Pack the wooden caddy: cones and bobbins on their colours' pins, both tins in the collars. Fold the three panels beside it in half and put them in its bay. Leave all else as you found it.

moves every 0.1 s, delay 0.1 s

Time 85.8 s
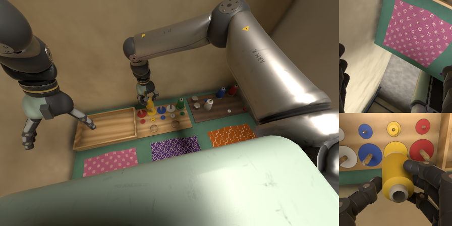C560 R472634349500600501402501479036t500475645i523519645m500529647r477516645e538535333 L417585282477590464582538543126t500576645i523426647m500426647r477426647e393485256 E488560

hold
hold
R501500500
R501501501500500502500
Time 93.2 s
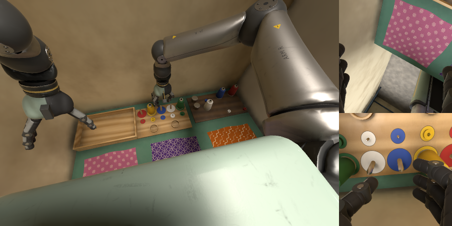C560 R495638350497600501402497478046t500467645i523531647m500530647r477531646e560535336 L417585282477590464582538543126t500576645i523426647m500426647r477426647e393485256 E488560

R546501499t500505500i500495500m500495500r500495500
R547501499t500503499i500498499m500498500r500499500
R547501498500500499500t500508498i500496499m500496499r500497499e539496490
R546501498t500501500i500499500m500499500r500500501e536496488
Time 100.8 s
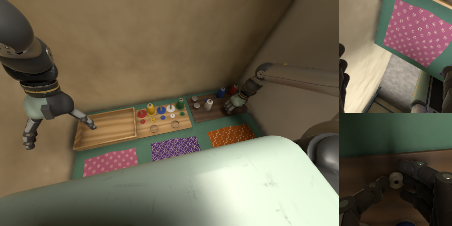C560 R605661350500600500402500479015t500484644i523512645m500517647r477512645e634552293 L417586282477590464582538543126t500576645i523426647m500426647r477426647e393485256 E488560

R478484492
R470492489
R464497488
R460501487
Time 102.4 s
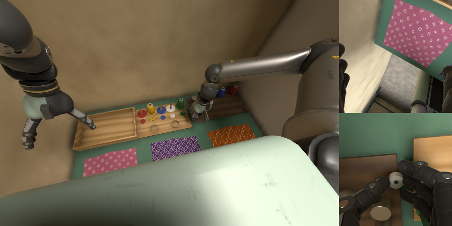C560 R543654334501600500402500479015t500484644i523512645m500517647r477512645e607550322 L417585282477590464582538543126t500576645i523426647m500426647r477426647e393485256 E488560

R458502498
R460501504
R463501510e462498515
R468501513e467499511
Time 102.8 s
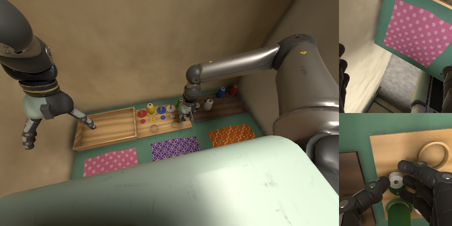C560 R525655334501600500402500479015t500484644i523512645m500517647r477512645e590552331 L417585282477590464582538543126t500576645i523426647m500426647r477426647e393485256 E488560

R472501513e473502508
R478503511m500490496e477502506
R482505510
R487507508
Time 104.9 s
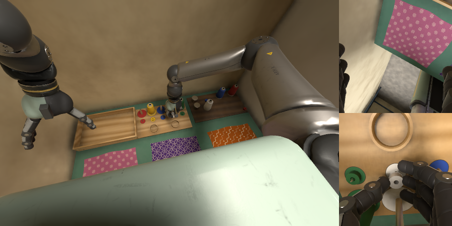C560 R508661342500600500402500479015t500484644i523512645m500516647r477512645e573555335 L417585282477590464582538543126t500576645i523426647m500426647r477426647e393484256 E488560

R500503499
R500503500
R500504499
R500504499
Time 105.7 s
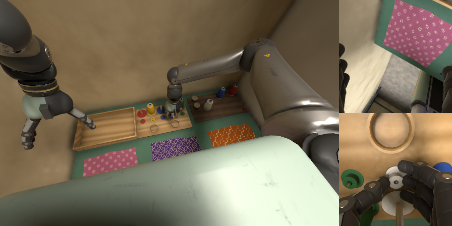C560 R508664342500600500402500479015t500484644i523512645m500517647r477512645e572557335 L417585282477590464582538543126t500576645i523426647m500426647r477426647e393484256 E488560

R500503500
R500503500
R501503499t500505499m500490496
R501502499
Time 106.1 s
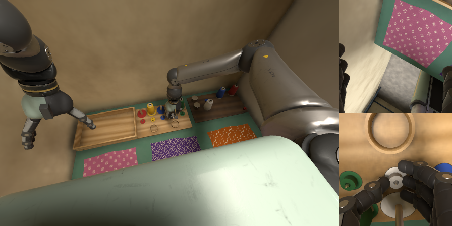C560 R508665342500600500402500479015t500484644i523512645m500516647r477512645e572558335 L417585282477590464582538543126t500576645i523426647m500426647r477426647e393484256 E488560

R500502499
hold
R500501499
hold
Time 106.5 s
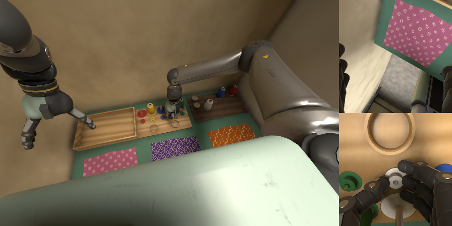C560 R508665342500600500402500479015t500483645i523512645m500516646r477512645e572558336 L417585282477590464582538543126t500576645i523426647m500426647r477426647e393484256 E488560

hold
hold
hold
hold
Ri500499500m500491497
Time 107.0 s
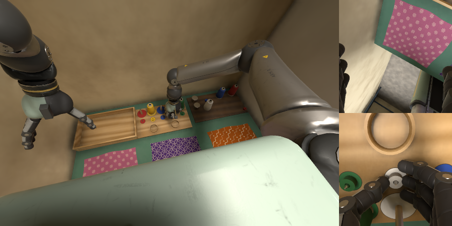C560 R508665342500600500402500479015t500483645i523512645m500516646r477512645e572558335 L417585282477590464582538543126t500576645i523426647m500426647r477426647e393484256 E488560

Rt500502499m500496499
Rt500499500i500501500m500501500
Rr500501500
Rt500499500i500502500
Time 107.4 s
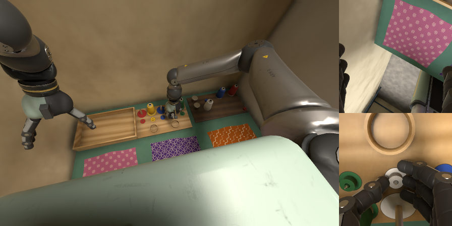C560 R508665342500600500402500479017t500483645i523512645m500517647r477512645e572558335 L417585282477590464582538543126t500576645i523426647m500426647r477426647e393484256 E488560

Rt500498500i500502500m500500499r500502500
Rt500497500i500503500m500502500r500503500
Rt500492500i500506500m500506499r500507500
Rt500492500i500507501m500506500r500507501
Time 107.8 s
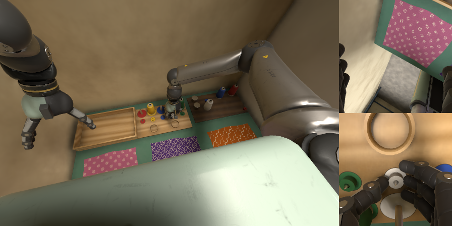C560 R508665342500600500402500479019t500481645i523514645m500518646r477514645e572558335 L417585282477590464582538543126t500576645i523426647m500426647r477426647e393484256 E488560

Rt500492500i500506501m500503500r500506501
Rt500494500i500504501r500504501
R501497499i500503501r500503501
R501493499
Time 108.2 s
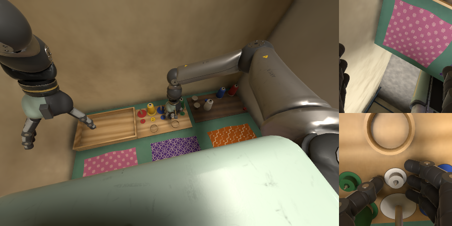C560 R508665342500600500402500479032t500474645i523521646m500523646r477521646e572558335 L417585282477590464582538543126t500576645i523426647m500426647r477426647e393484256 E488560

R500487499t500502500
R500481499t500503500
R500473499
R501467500t500500501i500503500m500502500r500503500
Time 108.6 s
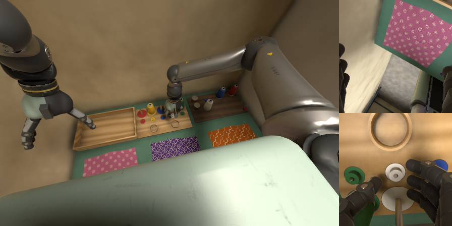C560 R508659342500600500402500479032t500473645i523522647m500523646r477522646e573555335 L417585282477590464582538543126t500576645i523426647m500426647r477426647e393484255 E488560

R502462500t500496500i500506500m500506500r500506500e505472499
R504459500t500492500i500509500m500509500r500509500e505458498
R509467501500505500500t500489500i500511500m500511500r500511500e506460496
R515482503500511500500t500490500i500509500m500509500r500509500e511477495
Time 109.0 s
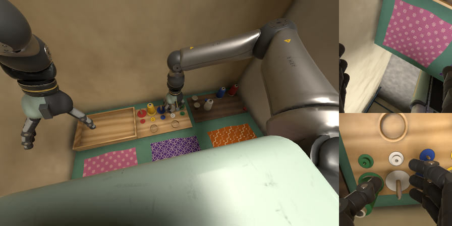C560 R509643342500600500402500479039t500471645i523528647m500528646r477528647e575542335 L417585282477590464582538543126t500576645i523426647m500426647r477426647e393484255 E488560

R520494504499514500500r500506500e518490494
R525498506499515500500e522499494
R526499506500516500500e524501493
R527500506500516500500
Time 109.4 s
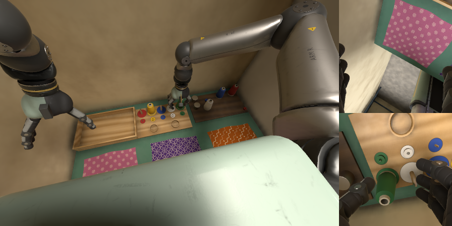C560 R517638344500600500400500498056t500462645i523536647m500536646r477536647e583536332 L417585282477590464582538543126t500576645i523426647m500426647r477426647e393484255 E488560

R527501506500516500500
R526499507500516500500
R526500506500516500500
R526500506500516500500
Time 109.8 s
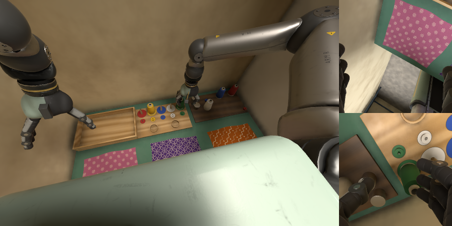C560 R529637348500600500403500523057t500461645i523536647m500537646r477537646e594537329 L417585282477590464582538543126t500576645i523426647m500426647r477426647e393484255 E488560

R526500506500516499500
R527500506500516499500
R527500506500516500500e518499489
R526500507500516500500
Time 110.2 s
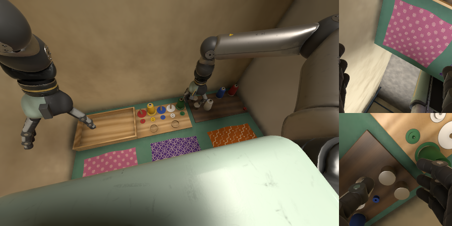C560 R540637351500600500411500546057t500461645i523536647m500537646r477537646e602538324 L417585282477590464582538543126t500576645i523426647m500426647r477426647e393484255 E488560

R526500507501516500500
R527501506500516500500
R525500505500516500500
R524500505500516500500
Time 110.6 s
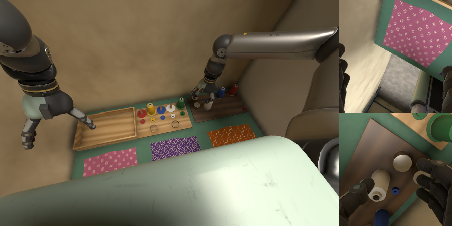C560 R552637354500600500425500567057t500461645i523536647m500537646r477537646e610539319 L417585282477590464582538543126t500576645i523426647m500426647r477426647e393484256 E488560

R523501505500514500500
R521503504500511499500
R520506504500508499500
R520508504500506500500e508501493
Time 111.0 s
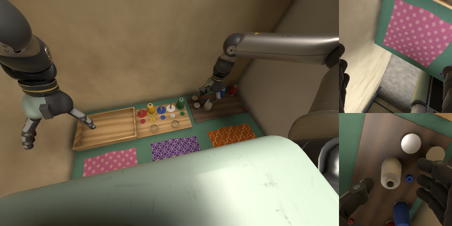C560 R562637356500600500441500581057t500461645i523536647m500537646r477537646e616541315 L417585282477590464582538543126t500576645i523426647m500426647r477426647e393484256 E488560

R517507502501504500500
R510504501501502500500
R505503499
hold
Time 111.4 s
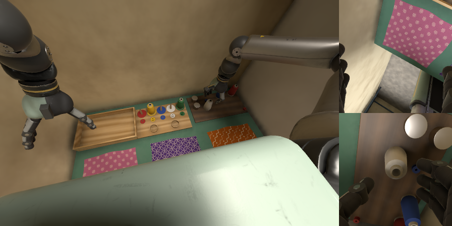C560 R569640358500600500447500585057t500461645i523536647m500537646r477537646e619542312 L417585282477590464582538543126t500576645i523426647m500426647r477426647e393484256 E488560

R500501499
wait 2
R500501499
R499503499
R499506498
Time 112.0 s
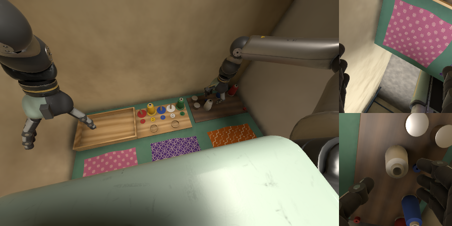C560 R570640358500600500447500585057t500461645i523536647m500537646r477537646e619542312 L417585282477590464582538543126t500576645i523426647m500426647r477426647e393484256 E488560

R499509498
R499512498
R500515498
R500517499500501500500
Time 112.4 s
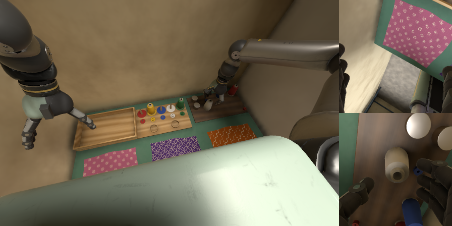C560 R569644358500600500447500585057t500461645i523536647m500537646r477537646e619543312 L417585282477590464582538543126t500576645i523426647m500426647r477426647e393484256 E488560

R500516500
R500515499500500500500
R499513499
R500510499
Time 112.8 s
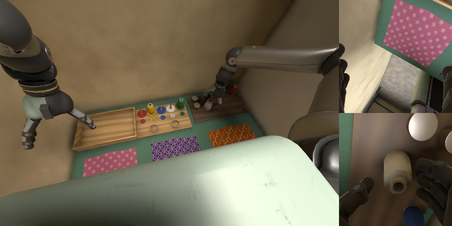C560 R569651357500600500447500585057t500461645i523536647m500537646r477537646e618546313 L417585282477590464582538543126t500576645i523426647m500426647r477426647e393484256 E488560

R500506499
R500503499
hold
hold
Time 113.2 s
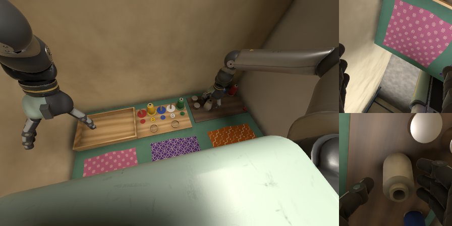C560 R569654357500600500447500585057t500461645i523536647m500537646r477537646e617548314 L417585282477590464582538543126t500576645i523426647m500426647r477426647e393484256 E488560

Rt500503500i500498500m500498500r500498500
Rt500506500i500494500m500494500r500494500
Rt500509500i500491500m500491500r500491500
Rt500511500i500489500m500489500r500489500
Ri500493500m500496500r500493500
Rt500503499i500499500r500499500
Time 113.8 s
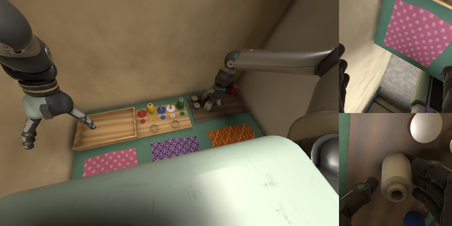C560 R569654357500600500447500585043t500469645i523528647m500529646r477529647e617548314 L417585282477590464582538543126t500576645i523426647m500426647r477426647e393484256 E488560

Rt500507498i500499499m500496499r500499499
Rt500512496i500496498m500492498r500496498
Rt500512496
Rt500514496i500493499m500487497r500493499
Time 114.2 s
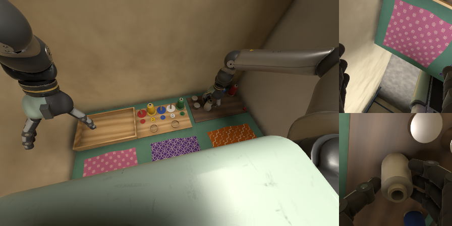C560 R569654357500600500447500585039t500473644i523525646m500529647r477525646e617548314 L417585282477590464582538543126t500576645i523426647m500426647r477426647e393484256 E488560

Rt500512497m500485497
Rm500484497
Rt500512497i500496499m500482496r500497500
hold
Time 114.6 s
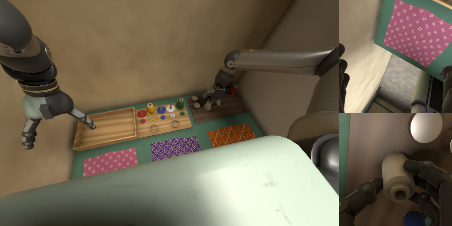C560 R569654357500600500447500585037t500476644i523519645m500531647r477519645e617548314 L417585282477590464582538543126t500576645i523426647m500426647r477426647e393484256 E488560

Rt500513496m500482496r500497499
hold
R500498499
R500494499
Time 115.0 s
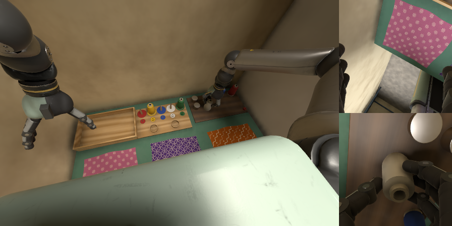C560 R569654357500600500447500585037t500475644i523518645m500530647r477517645e617548314 L417585282477590464582538543126t500576645i523426647m500426647r477426647e393484256 E488560

R499489499
R499486499e500491499
R500482499
R500477499
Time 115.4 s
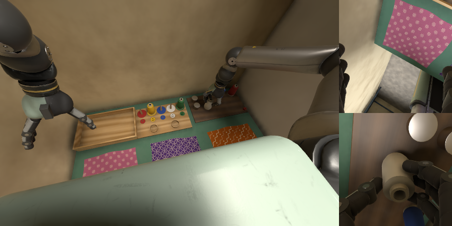C560 R569649357500600500447500585037t500475644i523518645m500530647r477517644e618545313 L417585282477590464582538543126t500576645i523426647m500426647r477426647e393484255 E488560

R500473499
R499470499
R494467499e499483499
R487467499e493476503
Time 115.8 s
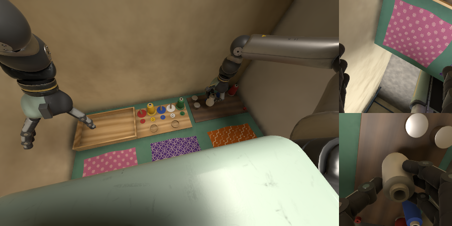C560 R569637357500600500447500585037t500475644i523518645m500530647r477517644e619541311 L417585282477590464582538543126t500576645i523426647m500426647r477426647e393484255 E488560

R476475498e486478509
R467485498e481485514
R462493499e475486518
R461498499e472487519
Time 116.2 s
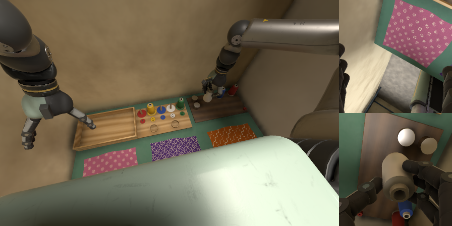C560 R560626357500600500447500585037t500475644i523518645m500530647r477517644e614533315 L417585282477590464582538543126t500576645i523426647m500426647r477426647e393484256 E488560

R460500498e470491519
R460501498e472495517
R460501498e472497516
R461500499m500481495r500499500e471498515
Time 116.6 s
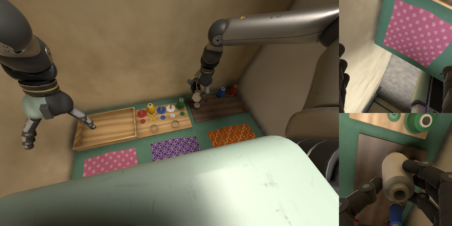C560 R542626357501600500447500585037t500475644i523518645m500530647r477517644e601529323 L417585282477590464582538543126t500576645i523426647m500426647r477426647e393484256 E488560

R460500499500499501500e470499514
R461500499e468499513
R462500498e466500512
R463500498e467500510
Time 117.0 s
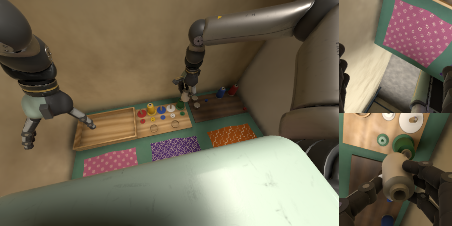C560 R525626357500600500447500585037t500475644i523518645m500530647r477518645e588528329 L417585282477590464582538543126t500576645i523426647m500426647r477426647e393484255 E488560

R468501498
R472503499
R478508499
R485512499
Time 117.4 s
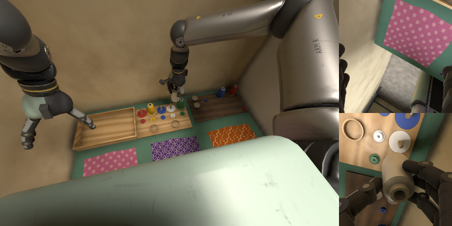C560 R510626357500600500447500585037t500475644i523518645m500530647r477518645e575529333 L417585282477590464582538543126t500576645i523426647m500426647r477426647e393484255 E488560

R491513499
R495512500
R498509499
R499505499
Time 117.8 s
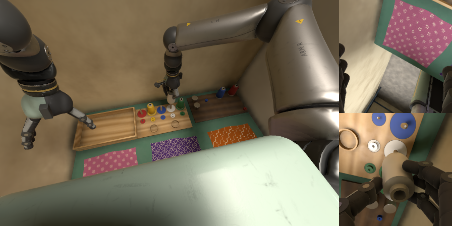C560 R505632357500600500447500585037t500475644i523518645m500530647r477518645e570532334 L417585282477590464582538543126t500576645i523426647m500426647r477426647e393484255 E488560

hold
hold
R501501499
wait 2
R502501499
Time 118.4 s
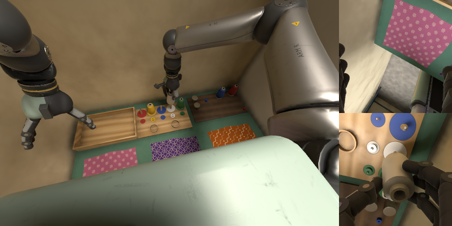C560 R505633357500600500447500585037t500475644i523518645m500530647r477518645e569533335 L417585282477590464582538543126t500576645i523426647m500426647r477426647e393484255 E488560

hold
hold
hold
R501501498501501500500
R502502496503501501500
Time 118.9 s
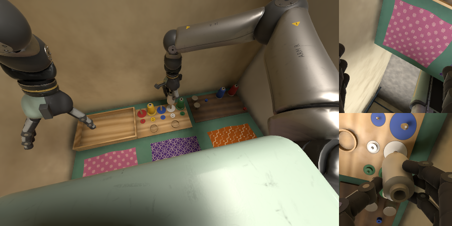C560 R505633357500600500447500585037t500475644i523518645m500530647r477518645e570533335 L417585282477590464582538543126t500576645i523426647m500426647r477426647e393484255 E488560

R502503496503500502500
R502503498
R500504499t500512497
R500506500
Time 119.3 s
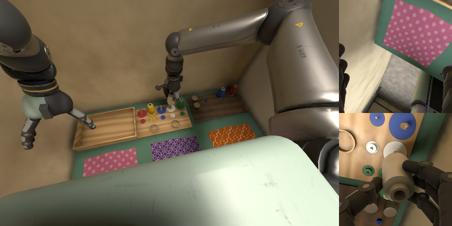C560 R506634356498600503447496585037t500475644i523518645m500530647r477517645e572534335 L417585282477590464582538543126t500576645i523426647m500426647r477426647e393484255 E488560

R500506499
R500506499
R500506499e498498500
R501506499e499498500
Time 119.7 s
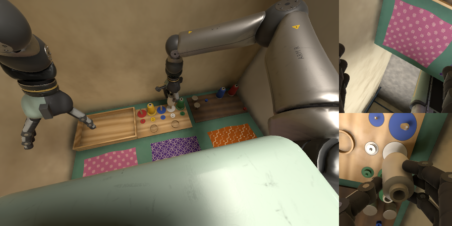C560 R506637356498600503447496585037t500475645i523518645m500530647r477517645e572535335 L417585282477590464582538543126t500576645i523426647m500426647r477426647e393484255 E488560

R500505499e498503501
R500506499e499504501
R501506499
R501506499
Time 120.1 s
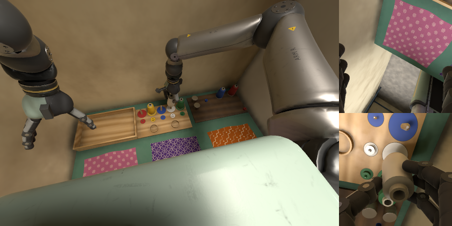C560 R506639356498600503447496585037t500475645i523518645m500530647r477517645e571536335 L417585282477590464582538543126t500576645i523426647m500426647r477426647e393484256 E488560

R501506499
R500506499
R500506499
R500506499t500513497m500480495r500498500
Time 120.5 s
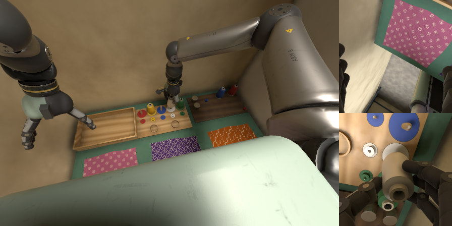C560 R506642356498600503447496585037t500475645i523518645m500530647r477517645e571538335 L417585282477590464582538543126t500576645i523426647m500426647r477426647e393484256 E488560

R501506500
R501506499
R500506499
R500506499
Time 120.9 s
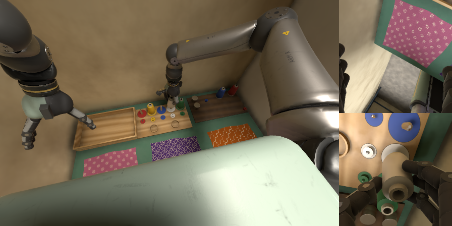C560 R506644356498600503447496585037t500475645i523517645m500529647r477517645e570539335 L417585282477590464582538543126t500576645i523426647m500426647r477426647e393484256 E488560

R500506499
R500506499
R501506499
R501506499
